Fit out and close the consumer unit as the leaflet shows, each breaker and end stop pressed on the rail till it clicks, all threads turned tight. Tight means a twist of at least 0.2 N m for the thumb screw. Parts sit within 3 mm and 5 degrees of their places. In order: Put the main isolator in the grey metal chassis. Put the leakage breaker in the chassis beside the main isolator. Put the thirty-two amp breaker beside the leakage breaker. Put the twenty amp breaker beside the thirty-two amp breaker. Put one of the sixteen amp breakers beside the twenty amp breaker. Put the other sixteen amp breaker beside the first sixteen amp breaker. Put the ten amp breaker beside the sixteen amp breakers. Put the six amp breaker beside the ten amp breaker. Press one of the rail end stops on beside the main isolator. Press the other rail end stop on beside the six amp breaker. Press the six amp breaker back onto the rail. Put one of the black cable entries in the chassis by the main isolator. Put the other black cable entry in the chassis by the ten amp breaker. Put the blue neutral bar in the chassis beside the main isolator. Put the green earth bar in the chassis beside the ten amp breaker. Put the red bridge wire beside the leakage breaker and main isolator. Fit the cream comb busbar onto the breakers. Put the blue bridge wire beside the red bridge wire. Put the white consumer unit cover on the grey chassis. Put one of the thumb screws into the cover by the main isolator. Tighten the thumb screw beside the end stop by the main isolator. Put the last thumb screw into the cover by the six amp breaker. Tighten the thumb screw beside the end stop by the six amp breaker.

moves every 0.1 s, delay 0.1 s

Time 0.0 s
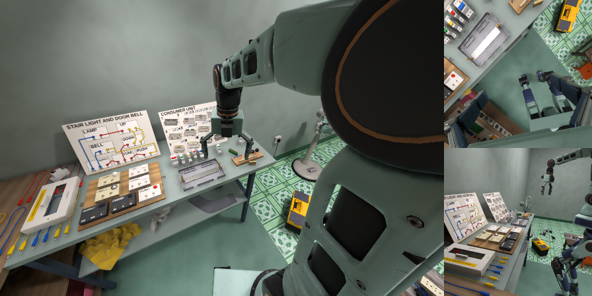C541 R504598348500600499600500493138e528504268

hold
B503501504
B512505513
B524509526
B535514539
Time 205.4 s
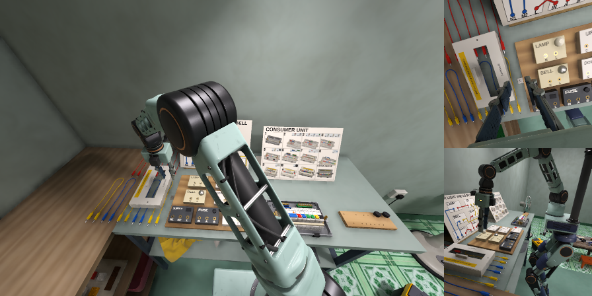C541 R431639362501600508600499495034e484535300

R447522511502499501500
R449523511
R455520509502500501497
R468515507
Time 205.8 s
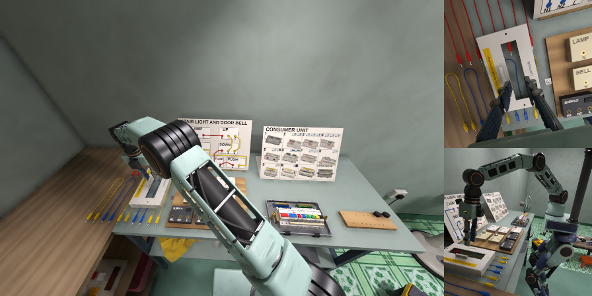C541 R408648366501600509600499496031e470557305

R481508505
R492503503
R498501501
hold
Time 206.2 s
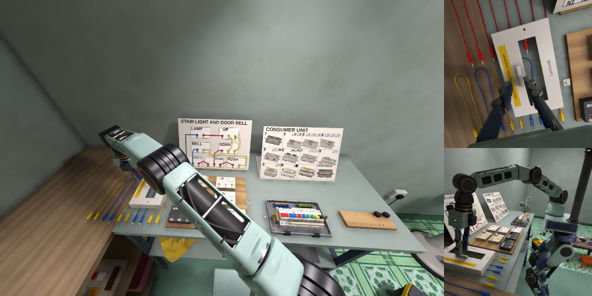C541 R401652368501599510600500495030e467565306

R500500501
hold
hold
R501502501
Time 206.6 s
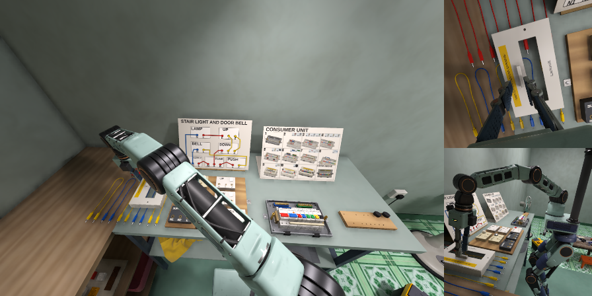C541 R401652368500599510600500496030e467565306

R503504503500500500497
R504507504500501500500
R505510505500501500496
R504512504
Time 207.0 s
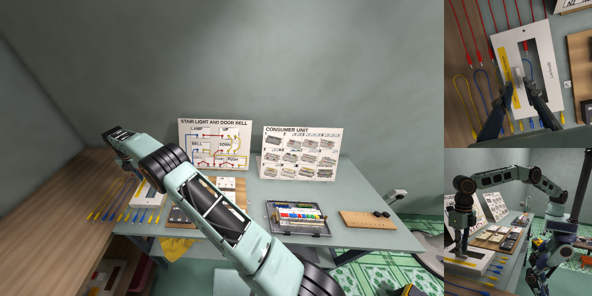C541 R402653369500599510600500495027e467565307

R502511502
R501509500
R500506500
R500503500
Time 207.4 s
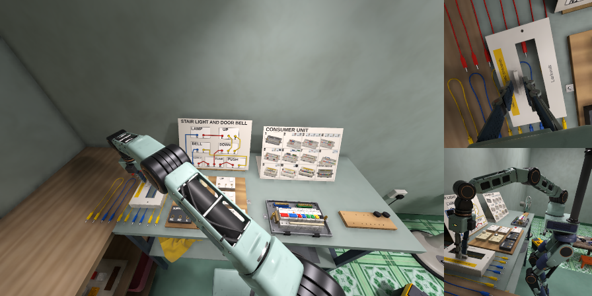C541 R403658370500599510600500495026e468567308

hold
hold
R500500500500501500474
R500500500
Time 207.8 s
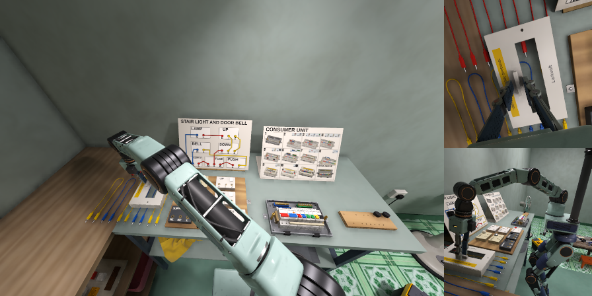C541 R403659370500599510600500495026e467567308

hold
hold
hold
hold
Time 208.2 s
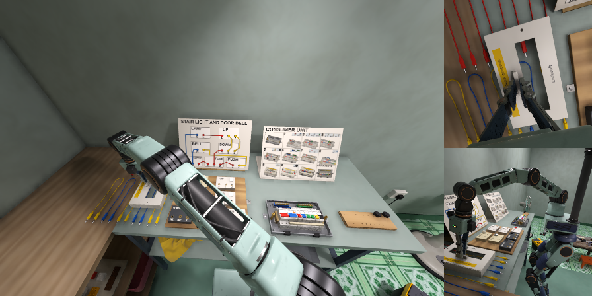C541 R403659370500599510600500494010e467567308

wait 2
R500496500
R500491500
R500479500
R502467500
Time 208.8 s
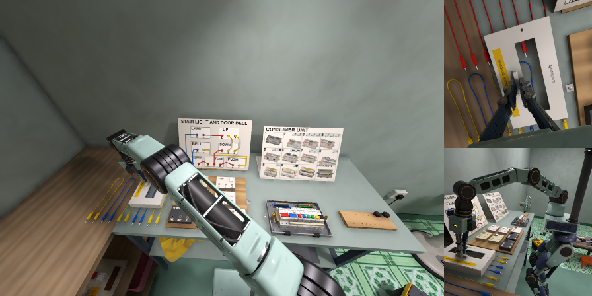C541 R403656370500599510600500494010e468565307

R510461498500502500500
R521463496500505500500
R537473493499509500500
R550485490498512500500
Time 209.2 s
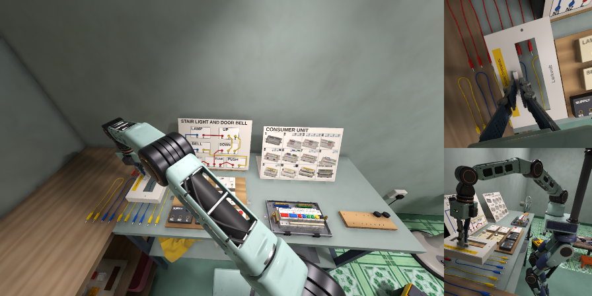C541 R407642369500599511600501490010e472554305

R557491489498514500500
R560492488499515499500
R560494488499515499500
R559495488498515499500
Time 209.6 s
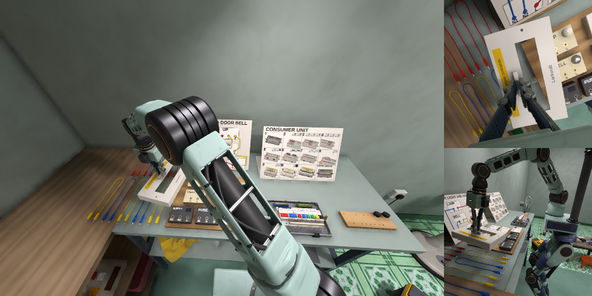C541 R431637364501600510595502470010e485533299

R560495488498515499500
R561494488498515499500
R559494488498515499500
R559494489498515498500
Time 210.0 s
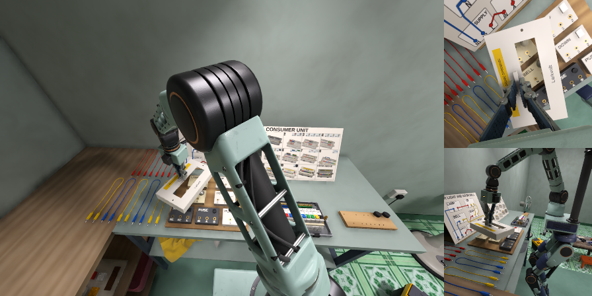C541 R461635358502600507584502447010e501518290

R560495488499515498500
R561494488499515499500
R561494488499515499500
R561494489499515499500
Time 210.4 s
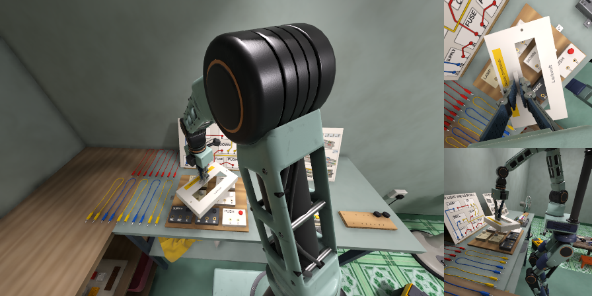C541 R484633353504600506572501431010e510512284

R560494489499515499500
R560494488499515498500
R560494488499515498500
R560494488499515499500
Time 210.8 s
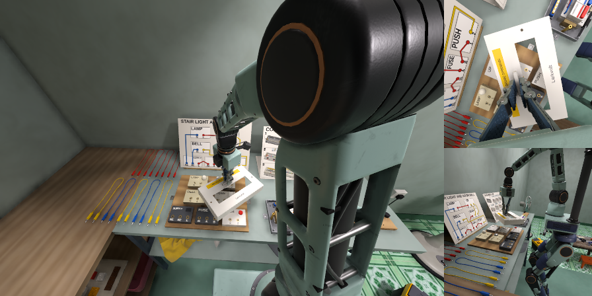C541 R510631347506600504554500416010e521507276

R560495489499515499500
R561495489499515498500
R560494489500515498500
R559494488500515498500
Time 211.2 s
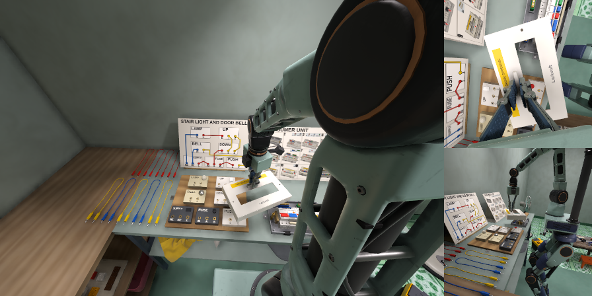C541 R540628341507600501531499405010e530505270

R560494488500515498500
R560494489500514498500
R558495489500514498500
R556498489500514498500
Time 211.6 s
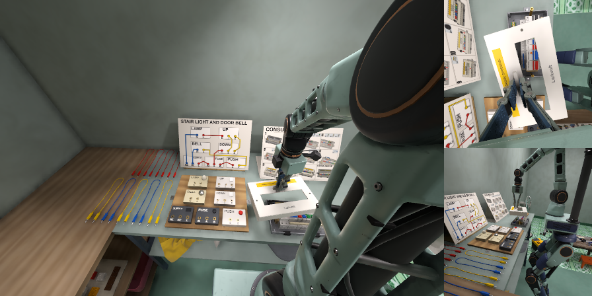C541 R566626335509600500508499400010e535504269

R545510491500511498500e500505522
R533523494499508498500e498508531
R517534498499504498500e499511535
R507540500
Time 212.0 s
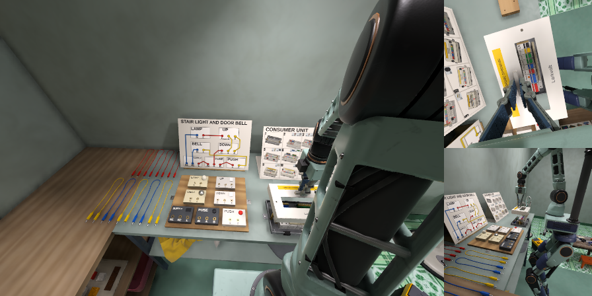C541 R584633331510599498493499400010e535508281

R501537500
R499529500
R499519500
R499512500
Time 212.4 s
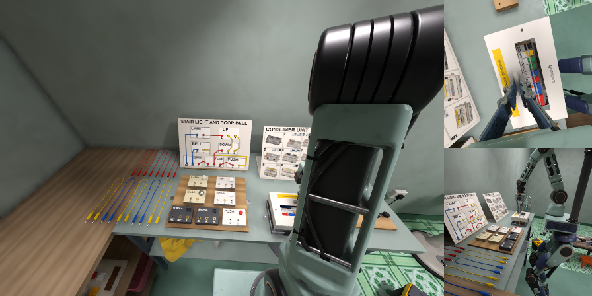C541 R584648331511599498492499400010e536512292

R499505500
hold
hold
hold
R501500500
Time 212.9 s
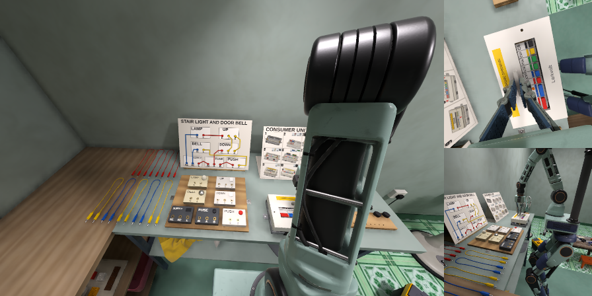C541 R584650331511599498492499400010e537513293

R501500501500501501500
R500501501
R500503500500500501500
R500504500500500501500
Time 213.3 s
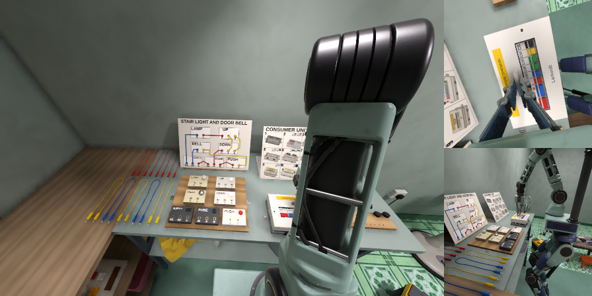C541 R584651331509600498492499400010e537513294

R500503500
R500502500
hold
hold
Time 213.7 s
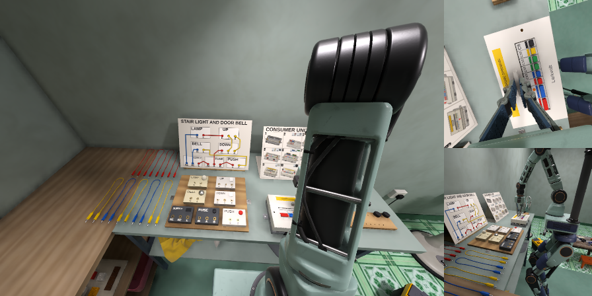C541 R584652331508600498492498400010e538514295

hold
R500500500
R500498500
hold
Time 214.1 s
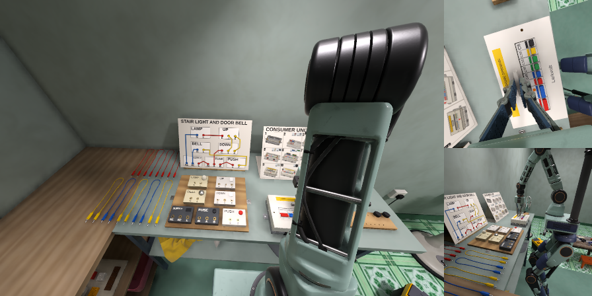C541 R584652331509600498492499400010e538514295

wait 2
R500498500
hold
R500498500
R500499500501500500500
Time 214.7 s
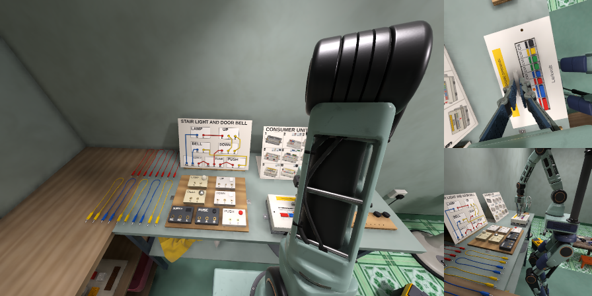C541 R584651331509600498491499400010e538513294

R500500500
R500502500
R500502500
R500502500
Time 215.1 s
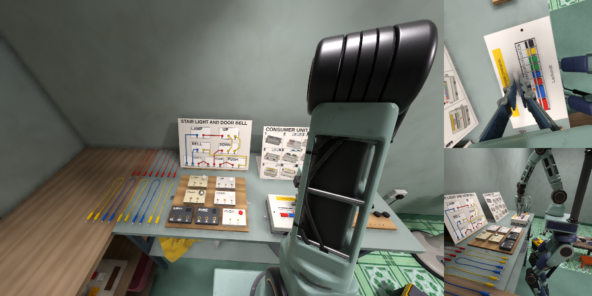C541 R584652331509600499491500400010e538513294

hold
hold
hold
hold
R499500500
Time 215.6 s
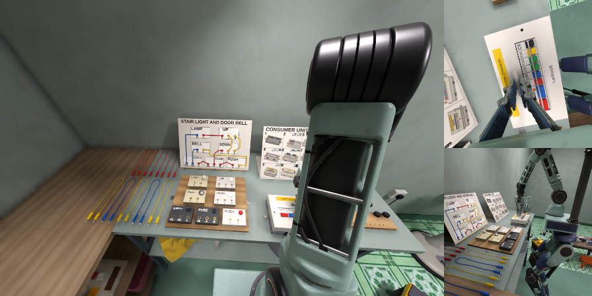C541 R585652331508600499492499400010e539514295

R499498500
R500497500
hold
hold
